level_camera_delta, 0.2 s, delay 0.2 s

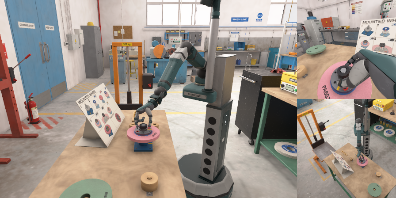R -29 448 920, 5 70 -71, -100 -1 -8, 32, tips 15 15 125, 15 79 126, 6 44 74. Base. Camera 572, 0 31 95, 100 0 0

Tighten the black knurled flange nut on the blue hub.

R499500497557453518499t500499500i500500500m500500500
